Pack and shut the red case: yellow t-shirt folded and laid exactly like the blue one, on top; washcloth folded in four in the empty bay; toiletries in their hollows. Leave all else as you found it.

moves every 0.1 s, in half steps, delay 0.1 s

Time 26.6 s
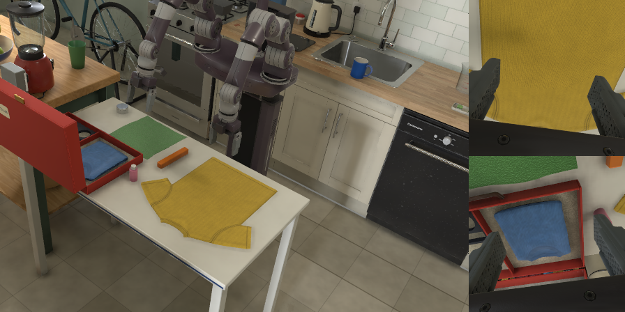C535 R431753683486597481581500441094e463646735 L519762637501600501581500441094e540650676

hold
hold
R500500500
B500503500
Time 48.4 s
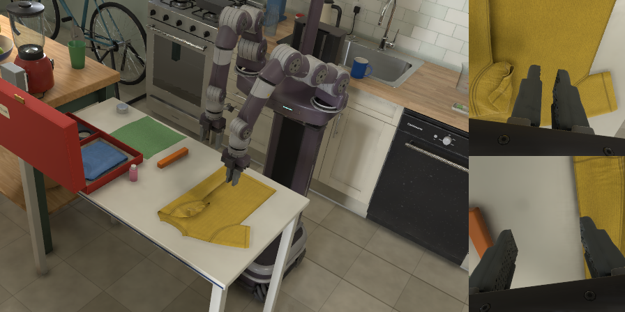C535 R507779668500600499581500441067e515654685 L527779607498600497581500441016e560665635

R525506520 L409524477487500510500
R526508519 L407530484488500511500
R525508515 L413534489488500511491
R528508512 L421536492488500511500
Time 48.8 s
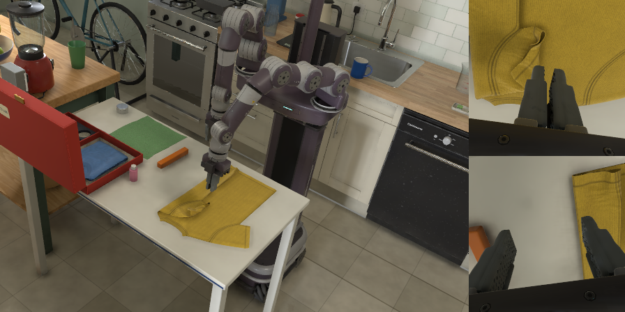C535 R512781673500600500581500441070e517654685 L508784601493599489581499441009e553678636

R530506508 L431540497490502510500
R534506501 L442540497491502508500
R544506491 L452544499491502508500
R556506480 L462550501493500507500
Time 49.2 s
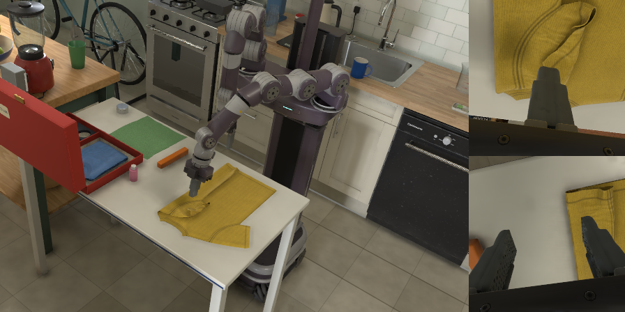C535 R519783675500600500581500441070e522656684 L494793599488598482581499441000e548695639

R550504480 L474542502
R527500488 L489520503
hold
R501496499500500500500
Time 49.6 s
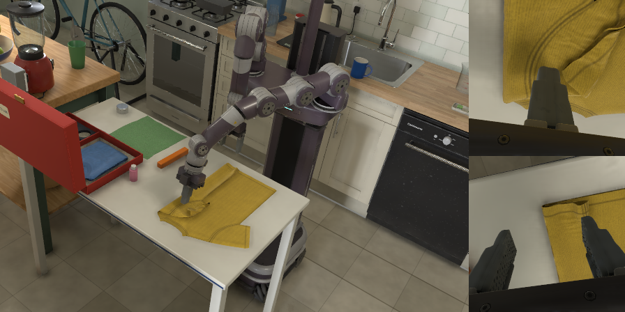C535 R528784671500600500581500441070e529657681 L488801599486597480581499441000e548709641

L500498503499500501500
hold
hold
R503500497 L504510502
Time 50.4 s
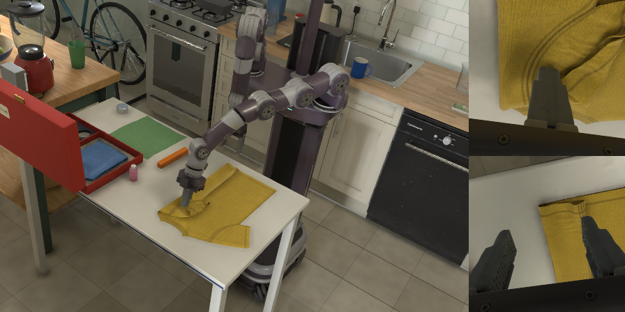C535 R528784670500600500581500441070e530657679 L489804598485597479581499441000e548712641

R517500489 L527500485500500500500
R519500488 L532500481501500499500
R523500486 L534500478503500497500
R523500486 L536500477
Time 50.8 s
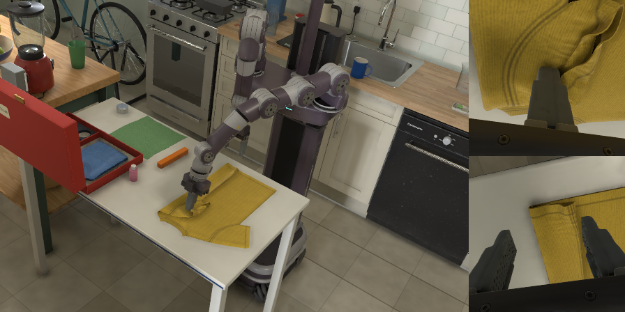C535 R532784668500600500581500441070e533658677 L494805595485597479581500441000e550708638

R522500485 L534498478501500499500
R522498485 L533498480501500499500
R522498485 L536500480503500497500
R523500484 L534498478
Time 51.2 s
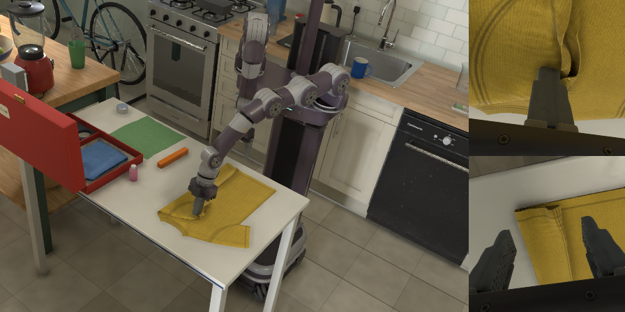C535 R536785664500600500581500441070e537658674 L501805590486597481581500441000e552705633

R524500482e520502475 L534498478503500497500e509498489
R527500479 L533498480503500497500
R532502478e526504475 L534498478503500497500e509498489
R533504477e527506479 L534496481503500497500
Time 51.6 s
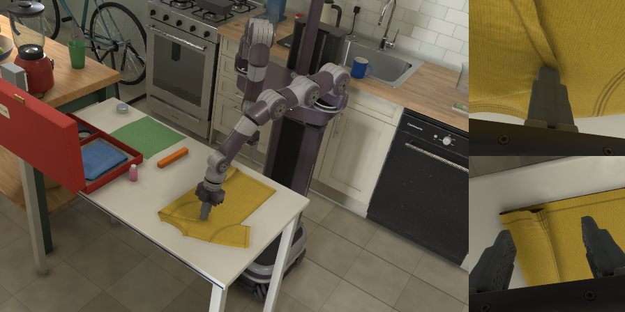C535 R541785661500600500581500441070e541659670 L508806585488598483581500441000e555704629

R533504480 L530494482503500497510
R527500479 L524492488503500497507
R520500486 L521490493504500496514
R516500488 L517480498504500496500
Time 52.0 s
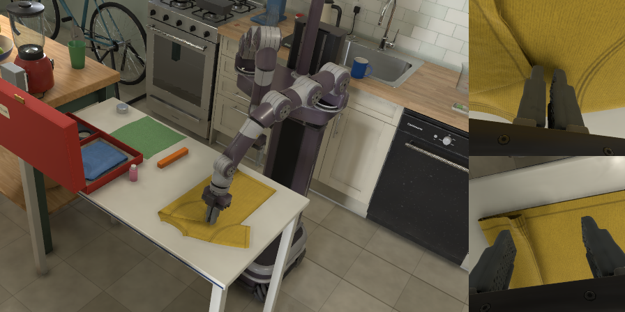C535 R548787656501600500581500441070e547660667 L514805581489598486581500441004e558703626

R513500490 L517474500503500497521
R512500492 L517468503503500497500
R510498493 L515464505506500497520
R507498496499500501500 L513464507506500497500
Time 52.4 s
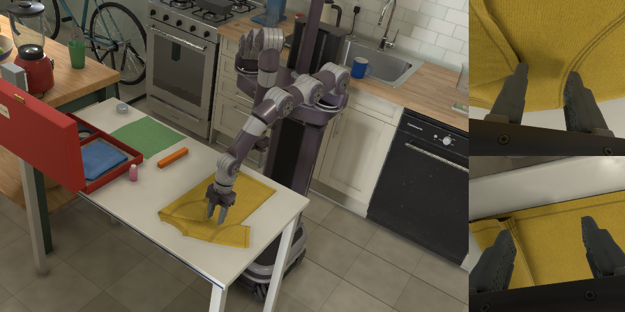C535 R551787654501600500581500441070e549661666 L517800580491599488580500441040e560697624

R504500499 L510466510503500497500
L505478509
L503490506501500499500
R500498503
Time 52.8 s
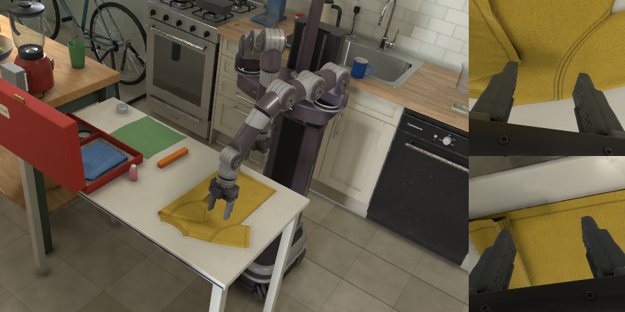C535 R552787653500600500581500441070e550661666 L519794581493599491581500441060e560691624

hold
R504498499 L504498499500500500503
R523504486 L529494489503500497500
R543508470 L556488477506500494504
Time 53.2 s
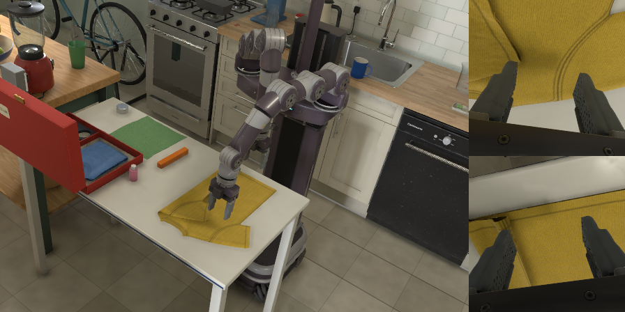C535 R552787653500600500581500441070e551661666 L520794581493599492580501441063e561691624

R558512459 L576486466507500493500
R565512455 L583484462507500493503
R562512458500500500500 L579484464507500493500
R553510463 L567486472507500493500
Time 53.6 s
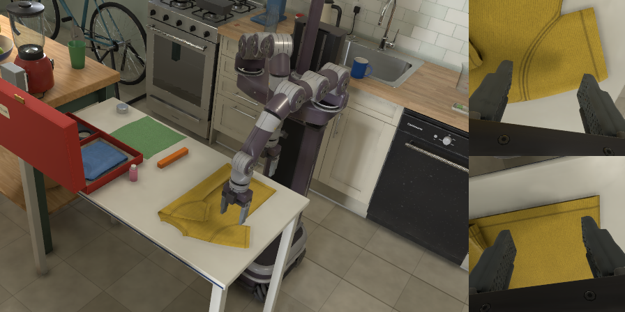C535 R563790645500600500581500441070e558666665 L534792574497600496580500441070e568688618

R530506479 L540492487
L514496498
R499498501
hold
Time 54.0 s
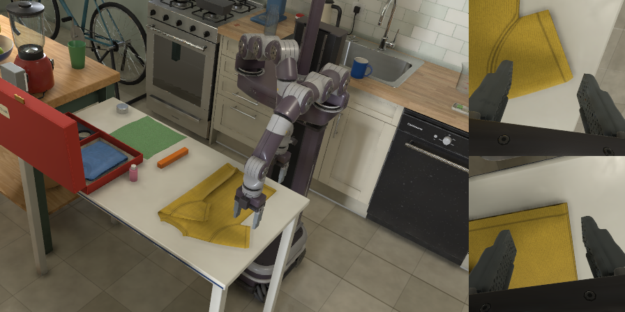C535 R571791639500600501581501441070e563670665 L543790570500600500580500441070e572687615

hold
hold
R501516499500500500487 L500516497500498500488
R502532496500500500470 L502534493500498500474
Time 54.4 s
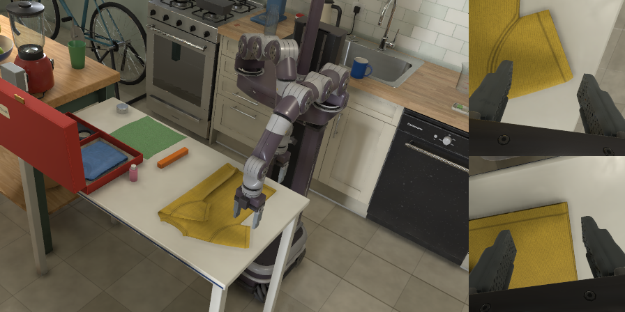C535 R570791639500600500581500441070e563670665 L543790570500600500580500441070e572687615

R502544496 L502546490
R502546493497500500488 L503548489500500500488
R503544494 L502546490
R502538496 L500540492
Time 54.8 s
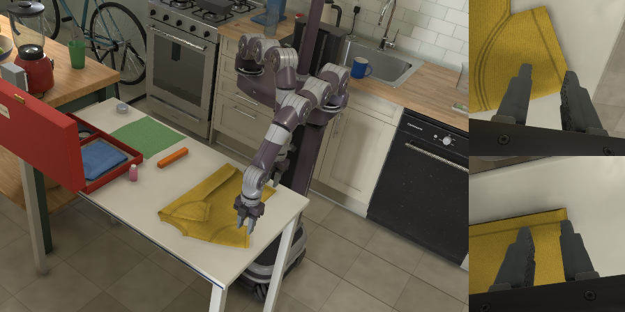C535 R571800638500600500581500441028e564678663 L543799568500600501581500441032e573698614

R500522500 L502522496
L501506501
hold
hold
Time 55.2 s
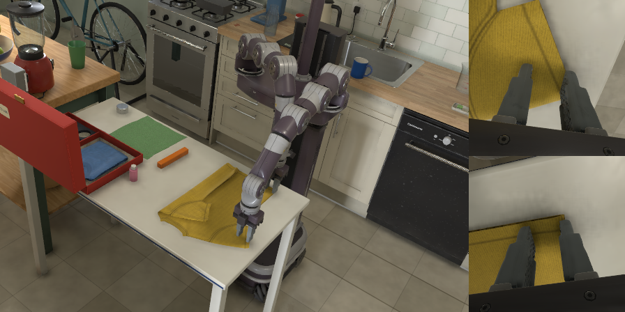C535 R571805637500600500581500441028e564683662 L544805566500600501581500441032e574706614

hold
hold
L499496501
hold
hold
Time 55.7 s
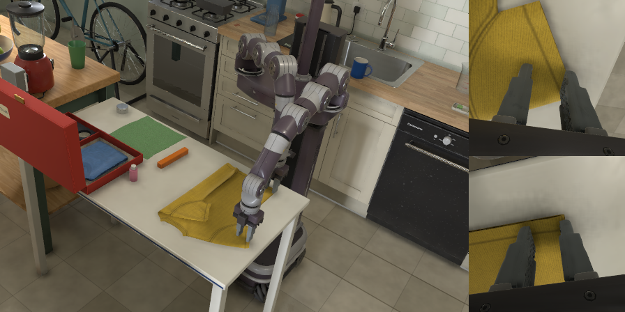C535 R571805637500600500581500441028e564683662 L544805566500600500581500441032e574706614

hold
R500500503
R500502503 L500502503
R500504503 L500504503
R500504503 L500504503
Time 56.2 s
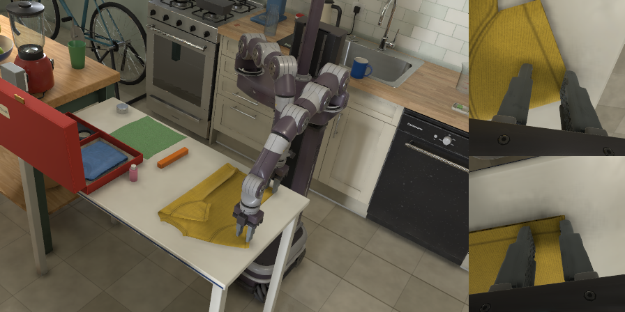C535 R571806637500600500581500441028e564683662 L543805566500600500581500441032e574706614

R500504503 L500504503
L501504504
R500504503 L501504504
R500504503500500500497 L500504503
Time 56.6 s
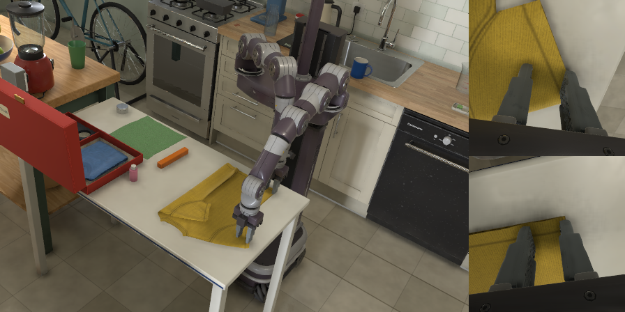C535 R571807637500600500581500441028e564684661 L544807566500600500581500441032e574708614

R500504503500500500509 L500504503
L500504503
L500506503
L500506503
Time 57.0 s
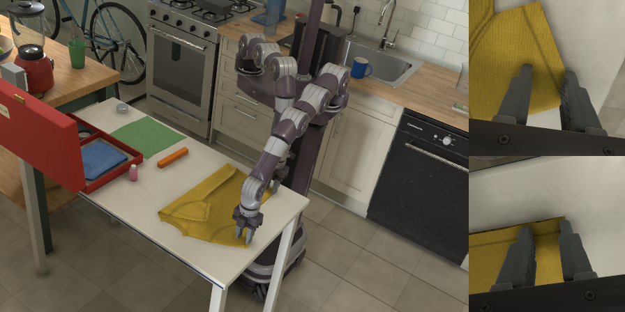C535 R571807637500600500581500441027e564684661 L544808566500600500581500441032e574710614

hold
hold
R497502503500500500495 L500504503500500500494
R496504504 L498504504
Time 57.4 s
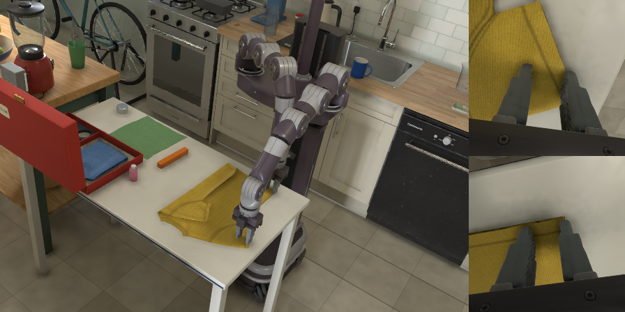C535 R571807637500600500581500441027e564685661 L543808566500600500581500441032e574711614

R496504504500500500494 L497504506500500500492
R496504507 L496504507
R496504507500500500496 L496504507500500500496
L496504507
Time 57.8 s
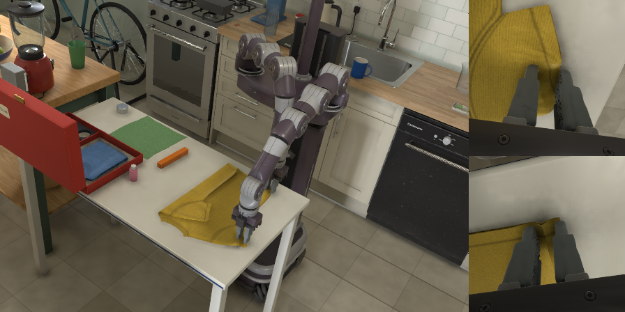C535 R571807637499600500581500441015e564684661 L543808567500600500581500441018e574711615

R494504506500500500496 L497504508500500500495
L497502508
R494504506499502499497 L497504506500500500496
L497504506
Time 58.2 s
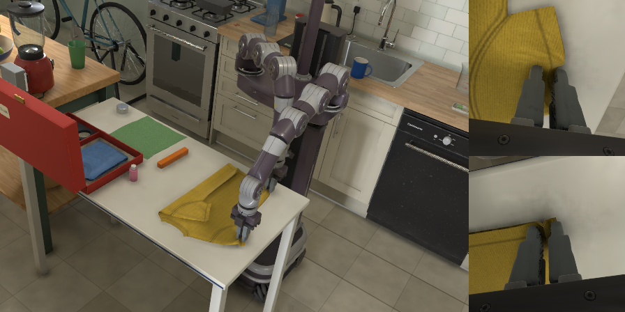C535 R570807638500600500581500441007e563684661 L542808567500600500581500441008e573710615

R496502507500500500497 L497504508500500500497
R494504506 L496504507
R494504506 L496504507
R494504506 L497504508
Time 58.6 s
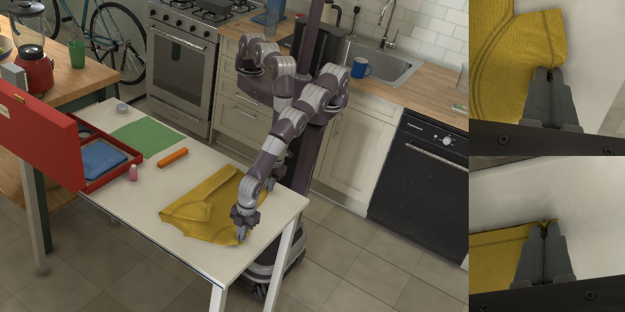C535 R570807638500600500581500441005e563684661 L541808568500600500581500441004e572710615

R494502506
hold
R498504504 L500504506
hold
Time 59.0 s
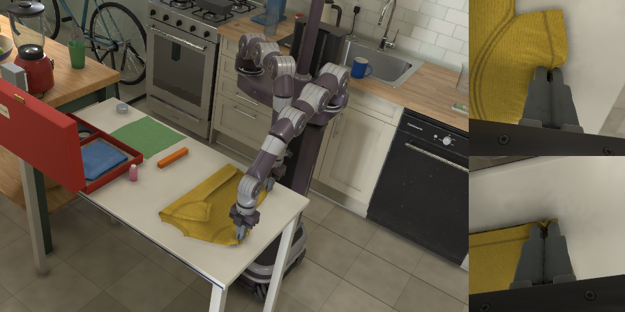C535 R569807638500600500581500441005e562684661 L541808568500600500581500441004e572710615

hold
hold
R497498506 L494488508
R493492507 L488474514
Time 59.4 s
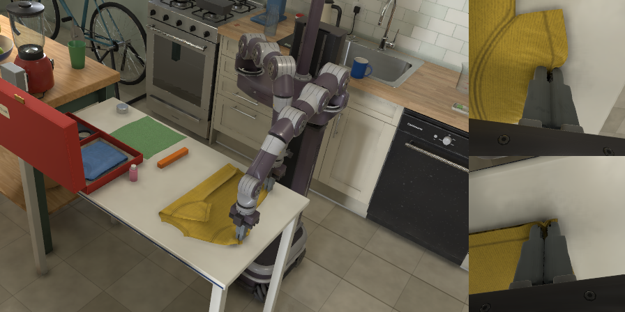C535 R569807638500600500581500441005e563684661 L541808568500600500581500441004e572710615

R491488508 L484464515499500501500
R494486508 L483460517497500503500
R493484510 L480458519497502503500
R491484508501500499500 L478460521497502503500
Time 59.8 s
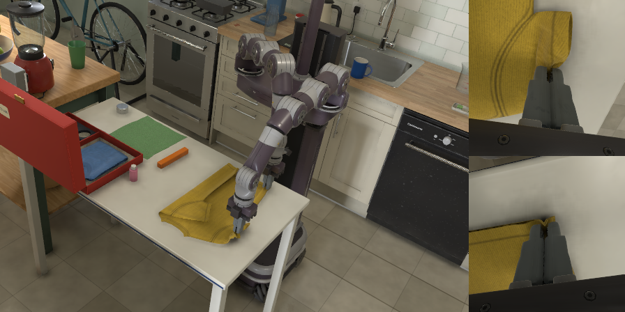C535 R568804640500600500581500441005e562681661 L537801571499600499581500441004e570701616

R490486510 L474464522497500503500
R490488510499500499500 L471466522497500503500
R488488511497500497500 L465466525496500501500
R487486512497500494500 L463464527493500501500
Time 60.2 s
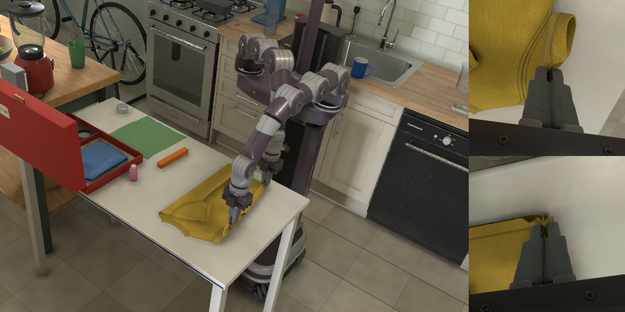C535 R565802641501600500581499441005e560678662 L531794575497600496580500441004e567691618

R488486511495500491500 L460466530493500501500
R487488512493500490500 L458468532493500501500
R484490512493500490500 L457474533493500501500
R484492512492500491500 L457480533493500501500
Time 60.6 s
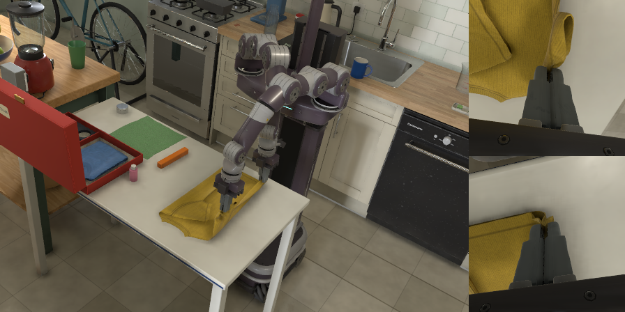C535 R563799643507600496580492441005e556675662 L523787581496599490580497441004e562684624

R486496514493500493500 L458486532492500500500
R487498518495500491500 L460494530493500501500
R487500515495500491500 L460502530493500501500
R487502515496500493500 L461506529493500501500
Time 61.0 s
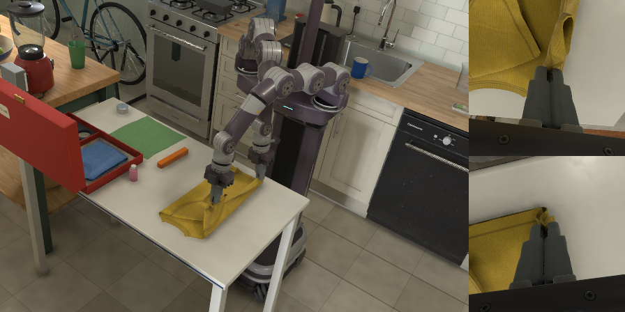C535 R560798645513599490579483441005e550675670 L514785587496599485581494441004e557682630

R487504515496500493500 L464510529493502501500
R490502512496500493500e478510521 L465514527493502501500
R491502511494500494500 L467516526493500501500
R491504511494500494500 L468518525
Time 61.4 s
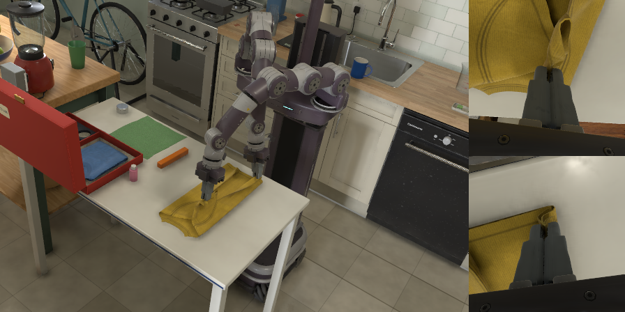C535 R557799647518597487578478442005e545677676 L506788593495598480580491441004e552685635

R491504511496500493500 L473520523496500501500
R493504510497500494500 L475522521496502501500
R496502504497500497500 L486514514496502501500
hold
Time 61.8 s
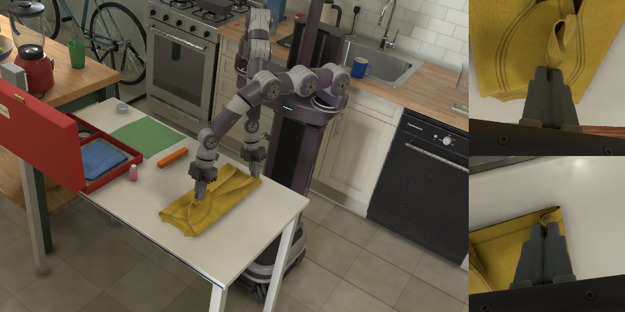C535 R555800649522596484577473443005e542679681 L500793597495597477580490441004e549691639

hold
hold
hold
hold
hold
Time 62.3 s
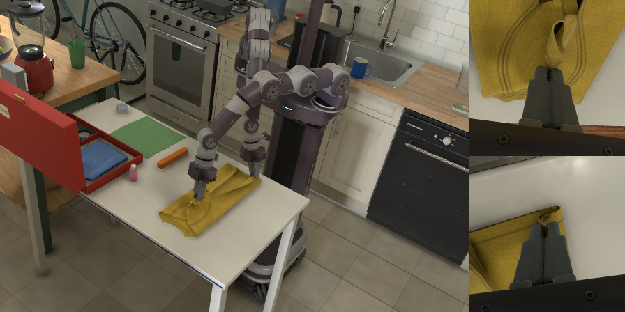C535 R555800648522596484577472443005e542679681 L500793597495597476580490441004e548692639

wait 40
R498502504499500499500 L498506504
R496506507497500497500 L493516507500498503500
R494508508497500497500 L488522511
R493508507496500496500 L486522511498500504500
